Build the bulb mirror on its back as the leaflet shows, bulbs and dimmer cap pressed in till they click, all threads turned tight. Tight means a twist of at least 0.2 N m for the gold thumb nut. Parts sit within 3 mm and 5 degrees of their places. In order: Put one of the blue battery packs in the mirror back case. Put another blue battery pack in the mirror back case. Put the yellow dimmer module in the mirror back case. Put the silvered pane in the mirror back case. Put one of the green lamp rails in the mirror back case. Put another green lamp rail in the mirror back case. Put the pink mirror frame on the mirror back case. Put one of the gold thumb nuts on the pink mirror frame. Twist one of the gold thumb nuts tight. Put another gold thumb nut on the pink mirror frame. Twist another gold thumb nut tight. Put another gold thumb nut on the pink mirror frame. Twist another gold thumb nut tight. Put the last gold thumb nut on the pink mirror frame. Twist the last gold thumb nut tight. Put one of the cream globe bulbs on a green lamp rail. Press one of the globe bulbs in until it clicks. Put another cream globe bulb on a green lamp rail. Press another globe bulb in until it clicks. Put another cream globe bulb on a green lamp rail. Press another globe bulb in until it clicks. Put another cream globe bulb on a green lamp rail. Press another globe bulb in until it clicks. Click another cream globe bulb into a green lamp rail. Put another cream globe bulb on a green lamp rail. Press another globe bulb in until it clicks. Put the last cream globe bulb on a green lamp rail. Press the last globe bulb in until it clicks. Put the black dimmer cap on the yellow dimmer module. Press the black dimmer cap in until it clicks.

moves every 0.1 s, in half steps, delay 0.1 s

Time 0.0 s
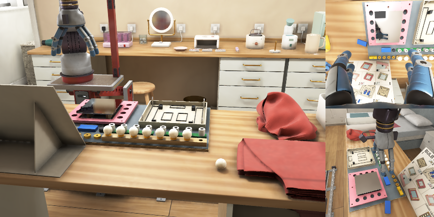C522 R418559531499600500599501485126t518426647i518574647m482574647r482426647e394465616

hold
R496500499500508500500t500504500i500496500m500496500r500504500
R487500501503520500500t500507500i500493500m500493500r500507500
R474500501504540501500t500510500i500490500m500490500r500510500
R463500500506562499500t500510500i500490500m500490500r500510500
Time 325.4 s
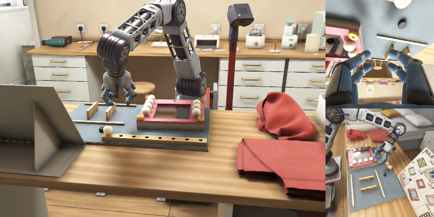C522 R455600510490582556402500482040t518472647i518528647m482528647r482472646e505531558

R460528415499466502500
R470532436499474502500
R481530464499486502500
R494524488
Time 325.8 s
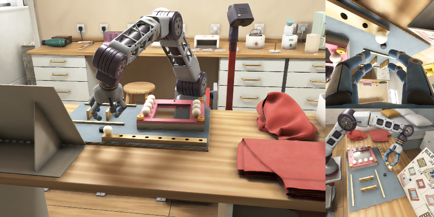C522 R449606497479582554406500465040t518472646i518528647m482528647r482472646e502539549

R498512499
R500508500
hold
hold
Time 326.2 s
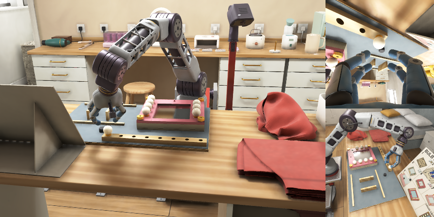C522 R448609496479582553407499464040t518472646i518528647m482528647r482472646e502541547

hold
R499516502
R499532502500500497500
R499536502
R500528500
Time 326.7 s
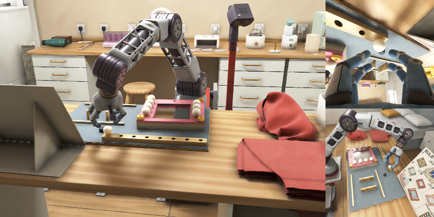C522 R448613496480582553407500464040t518472646i518528647m482528647r482472646e501542547

R500516500
hold
hold
R498500499t500502500i500497499m500498500r500501500
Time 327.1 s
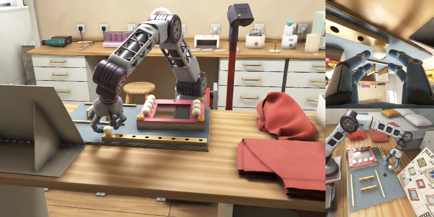C522 R448616496480582553407500464040t518472646i518528647m482528647r482472646e501542546

R498502499t500505500i500494499m500495500r500505500
Rt500508500i500490499m500492500r500508500
Rt500510500i500490500m500490500r500511500
Rt500504499i500494499m500494499r500506499
Rt500509496i500486495m500487495r500513495
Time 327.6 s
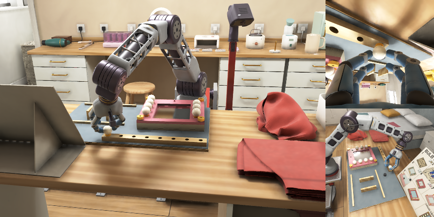C522 R448616496480582553407500464027t518478647i518521647m482521647r482479646e501542546

Rt500515493i500477490m500480491r500519491
Rt500517493i500477490m500481491r500518492
Rt500518494i500475490m500486495r500513495
R501498498m500491497
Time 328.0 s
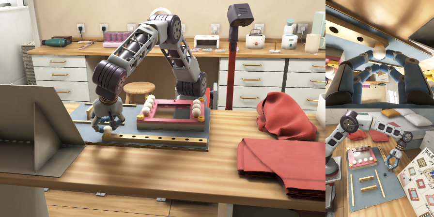C522 R448616496480582553407500464024t518480646i518520646m482506641r482494641e501542546

R501480498
R503462502
R513448509
R529444521500502500500
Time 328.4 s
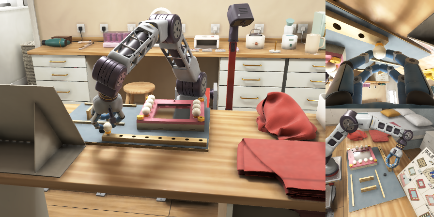C522 R448612496480582553407500464023t518480646i518520646m482506642r482494641e501541547

R556448538500504500500
R582460557500506500500
R597470567500506500500
R600478570500506500500
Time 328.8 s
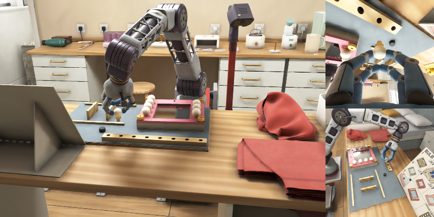C522 R460601504481583553406499466023t518480646i518520646m482506642r482494642e509531556

R600482570501506498500
R602486571501508498500
R603490572501508498500
R603494572500506500500
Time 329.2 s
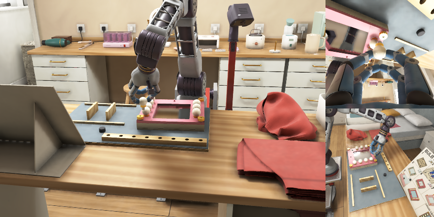C522 R484597521483582554404499471023t518480646i518520646m482506642r482494642e523518577

R603496569501506498500
R603498569501508498500
R602502571501508498500
R603504572501508498500
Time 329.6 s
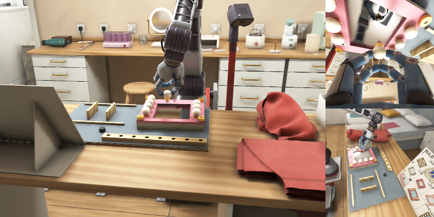C522 R506596536485582555403499475023t518480646i518520646m482506642r482494642e530513592

R601508568501508498500
R595514563501506498500
R574524551501506498500
R550530533
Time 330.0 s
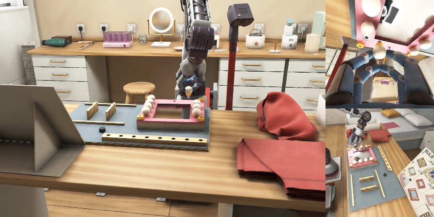C522 R525598549487582555402499478023t518480646i518520646m482506642r482494642e533511602

R524528515
R508520503
R501512498
R500508500
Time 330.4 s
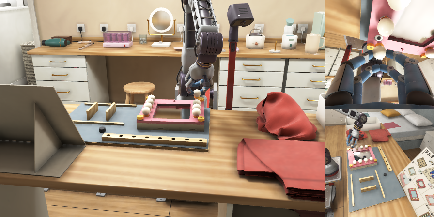C522 R532604553488582556402499480023t518480646i518520646m482506642r482494642e534511603

hold
hold
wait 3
R500502500
R500506500
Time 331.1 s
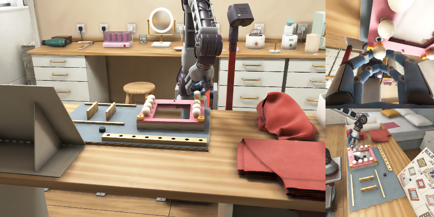C522 R532605553488582556402499480023t518480646i518520646m482506642r482494642e534511603

R500506500
R500506500
R500508500
R500510500
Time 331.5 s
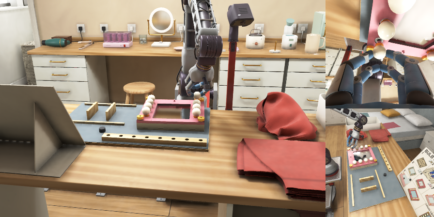C522 R532606553488582556402499480023t518480646i518520646m482506642r482494642e534511603

R500512500
R500514500
hold
hold
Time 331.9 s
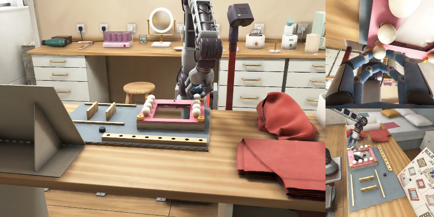C522 R532608553488582556402499480023t518480646i518520646m482506642r482494642e534511601

hold
R500504500t500509497i500487496m500495498r500505498
R500508500t499500500i500499500m500499500r500501500
Rt500499500i500501500m500501500r500499500
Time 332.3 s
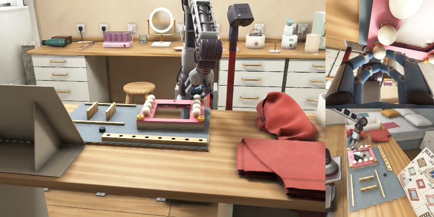C522 R532609553488582556402499480024t518480646i518520646m482506642r482494642e534511601

R500498500
R497486500t501500500i500500499m500501500r500499500
R493476500t500499500i500501500m500501500r500499500
R482474497t500495500i500504500m500505501r500495501
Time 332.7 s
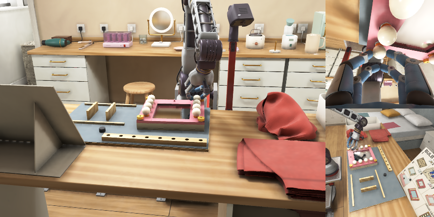C522 R532608553488582556402499480028t518478647i518522646m482507642r482492642e534511601

R472478495t500492500i500508501m500515503r500485503
R470490493t500495499i500506500m500517503r500484503
R475500494t500498500i500503500m500515503r500486503
R485510497r500491502
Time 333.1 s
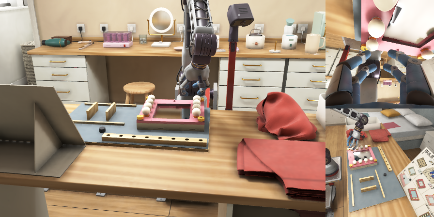C522 R527604553489582556402500480039t518472647i518527647m482518645r482481644e533511603

R494514498m500505501
R498518499t501501500
R499520502
R499520502t502503500
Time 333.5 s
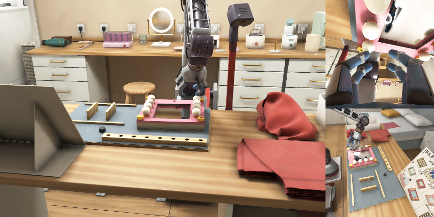C522 R525605552489582556402501480042t517470647i518528647m482527646r482473646e533511601

R497520500
R497520500t502505500
Rt503506500
Rt503507500
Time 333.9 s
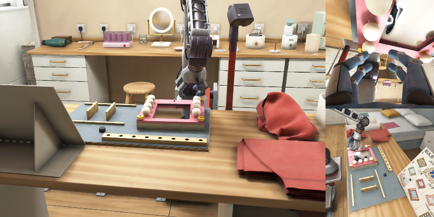C522 R525606552491582556402502480044t516468646i518528647m482527646r482473646e533511601

Rt504508500
R496514502t504504500i500498500m500499500r500501500
R496502502t503506500i500497500m500497500r500503500
R496490499t502505500i500497500
R489484492497502508500
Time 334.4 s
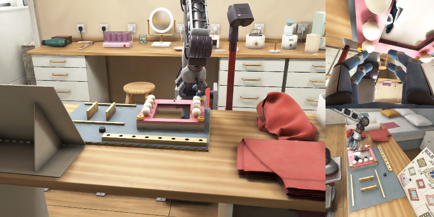C522 R525605552490582556402502480042t518468647i518526647m482526646r482474646e533511602

R474482484495502504500t500506499
R444484472487504501500t500503499i500496499m500496499r500504499
R416490462481506499500t500508498i500488497m500488497r500512497
R398494456480506498500t500502500i500500501m500500501r500499500
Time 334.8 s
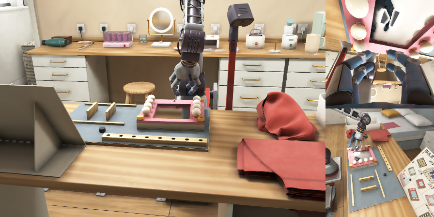C522 R513602546491587549401500483030t518475646i518521646m482521645r482479645e531511602

R393496453478506496500t500504499i500496499m500496499r500504499
R392498452477506498500t500498502i500506502m500507502r500493502
R390500450477506498500t500498501
R390504450477504498500i500505501m500505501
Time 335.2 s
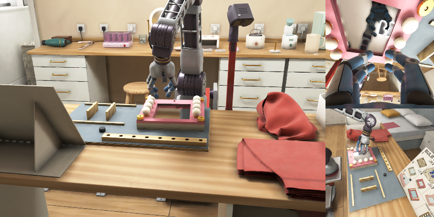C522 R493602537496593537401500488028t518477646i518521646m482521646r482479646e528512599

R389506452476504500500
R391510453477506501500
R392514452477506501500
R392518452476506500500
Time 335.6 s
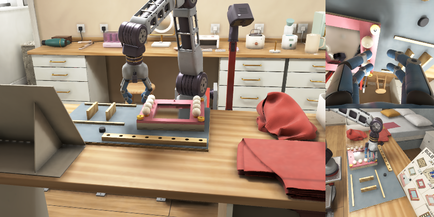C522 R470603527498598521400500492033t518475647i518525647m482524647r482476647e520514592

R393524453476506500500
R398536454478506499500
R409546459480506500500
R437552472486504502500
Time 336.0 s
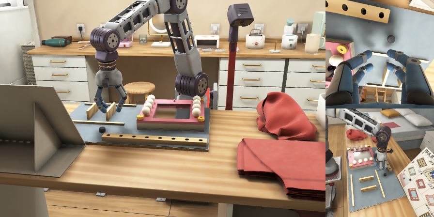C522 R445611516500600504400500497033t518475647i518525647m482525647r482476647e505520582

R467552484492502501500
R489542492
R497526498
R500512500
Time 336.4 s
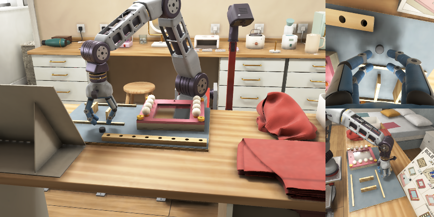C522 R441620514500600500400500498033t518475647i518525647m482525647r482476647e501522579

R500506500
R500504500
R500502500
hold
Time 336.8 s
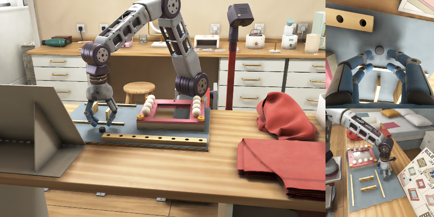C522 R441621514500600500400500498033t518475647i518525647m482525647r482476647e501522578

hold
R500510500
R500520500497500500500
R500522500
R499518502
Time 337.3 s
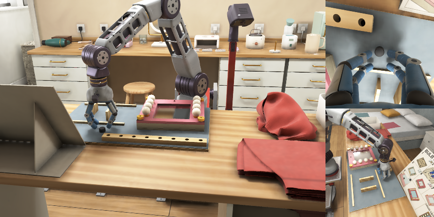C522 R441623514500600499400500498033t518475647i518525647m482525647r482476647e500522578

R500512500
R500504500
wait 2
R500502500t500503500i500496500m500497500r500504500
Rt500507500i500493500m500493500r500507500
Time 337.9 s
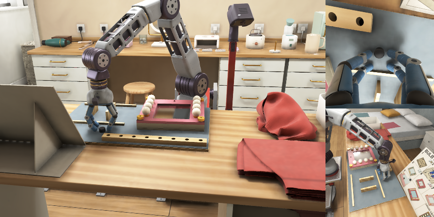C522 R441625514499600499400499498033t518475647i518525647m482525647r482476647e500523578

Rt500510500i500495500m500490500
Rt500505500i500494500m500495500r500505500
Rt500504500i500494500m500495500r500505500
Rt500505498i500490497m500493497r500508497
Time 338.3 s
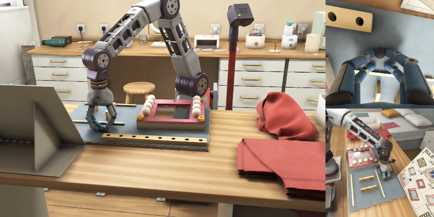C522 R441626514500600499400499498021t518483647i518520647m482517647r482482647e500523578

Rt500512495i500482492m500484493r500516493
Rt500517492i500476488m500479490r500521490
Rt500516493i500478490m500485493r500515493
R500496500t500517493i500477490m500489495r500512495
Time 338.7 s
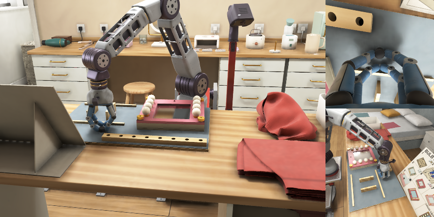C522 R441626514499600499400499498017t518484646i518517646m482505642r482494642e500523578

R502478501r500511495
R506458505t500516493
R528442523i500478491r500510496
R554438541t500515494m500490496r500509496
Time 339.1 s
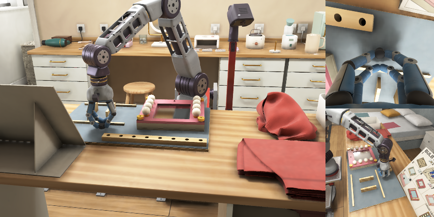C522 R442620515499600499400499498017t518484646i518517646m482506642r482494642e503520582

R578444559i500479492m500491496
R593456572
R601464578t500514494i500480492r500508496
R603474579m500492497
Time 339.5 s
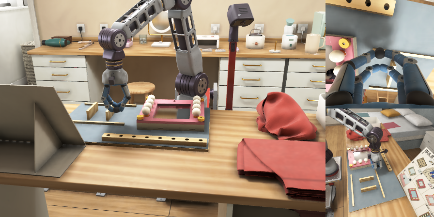C522 R459608528499600499400499498017t518484646i518517647m482506643r482494643e520512599

R603480579t500513495i500481492m500493497r500507497
R606486579
R606490579i500481493m500493497
R605496580
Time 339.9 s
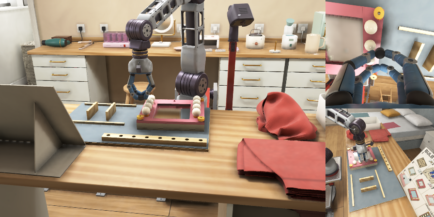C522 R479604543499600499400499498017t518484646i518517647m482506643r482494643e534510615

R605502580t500512495i500482493m500494497r500506497
R600508577502500497500i500483493
R582518561m500495498r500505498
R559528545t500511496
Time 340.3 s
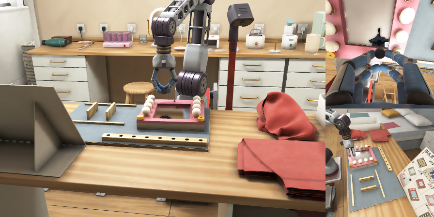C522 R501605560499600499400499498017t518484646i518517647m482506643r482494643e547514639

R532530523
R510524507
R500516500
R500508500i500484494r500505498
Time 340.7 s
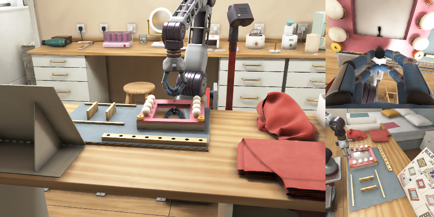C522 R509610566499600499400499498017t518484647i518517646m482506643r482494643e549516647

Rm500496498r500504498
Ri500485495
hold
hold
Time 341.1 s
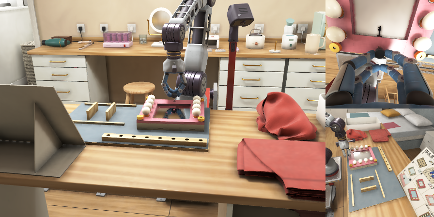C522 R509611566500600500400500498017t518484647i518517647m482506643r482494643e548516646

hold
R502502494
R501504491502500501500
R500504493t500510496m500497498r500503498
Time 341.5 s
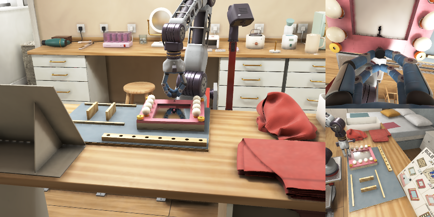C522 R510612565500600500400500498017t518484647i518518647m482506643r482494643e547516645

R500504497
R500508500m500497499r500503499
R500510500t500511496i500484494m500496499r500505499
R500512500i500483493m500495498r500505498
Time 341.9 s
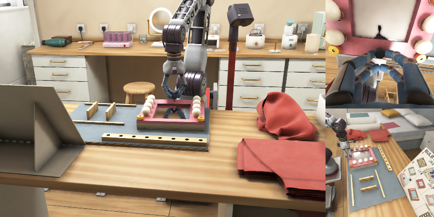C522 R510613564499600500400499498017t518484647i518518647m482506643r482493643e547515644

R500514500
Ri500484494
Rm500496498r500504498
hold
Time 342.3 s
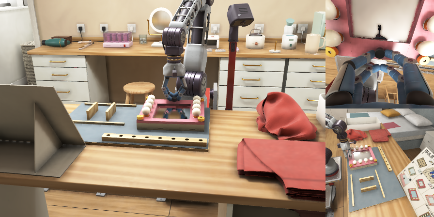C522 R510615564499600500400499498017t518484647i518517647m482506643r482494643e546515643

hold
R500502500t500505498i500492498m500498499r500502499
R500504500t500499500i500499500m500499500r500501500
Ri500501500m500501500r500499500
hold
Rt500499500i500501500m500501500r500499500
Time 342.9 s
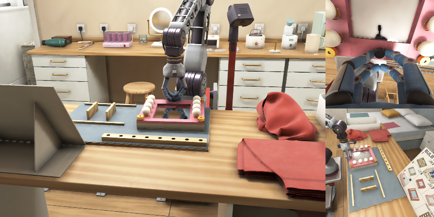C522 R510615564499600500400499498021t518482647i518519647m482507643r482493643e546515643

Ri500501500m500501500r500499500
R500494500t500495499i500505499m500505500r500494500
R500486500t500494500i500506500m500512502r500488502
R497480500t500496500i500505500m500513503r500487503
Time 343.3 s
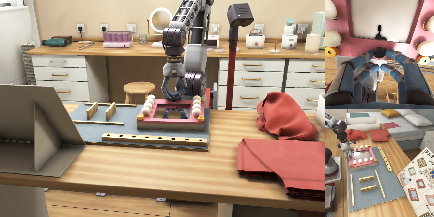C522 R510615564499600500400499498026t518479647i518521647m482510643r482490643e546515643

R493480500i500501500
R481488499m500506502r500494502
R472496497
R474500498m500502500
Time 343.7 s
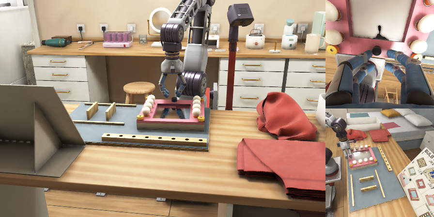C522 R506611564500600500400500498031t518476647i518524647m482522647r482478647e548515642

R480504500r500499500
R490508500m500501500r500499500
R497512500
R500514500
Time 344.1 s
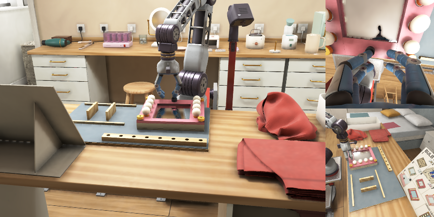C522 R503612564500600500400500498031t518476647i518524647m482523646r482477647e548514640

R500516500
R500518500
R499518502t501499501
hold
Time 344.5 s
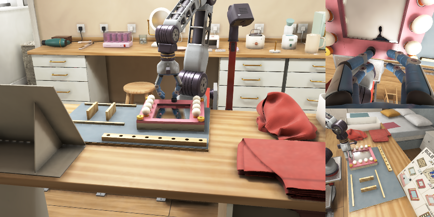C522 R504613564501600499400501498030t518478645i518524647m482523647r482477647e548514640

Rt501498502
hold
Rt501497503
hold
Rt501495503i500501500m500501500r500499500
R499508502t500490503i500504500m500505500r500495500
R499494502t500484503i500508500m500508500r500492500
